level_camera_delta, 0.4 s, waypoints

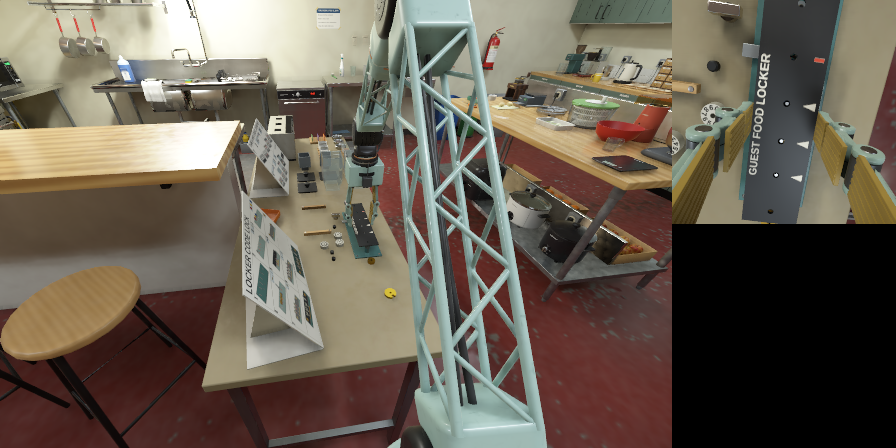R 97 611 876, 0 100 0, 99 0 15, 71. Base. Head -31 36. Camera 680, 0 59 81, 100 0 0

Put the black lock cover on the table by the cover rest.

R453464522499500500490 B501499500
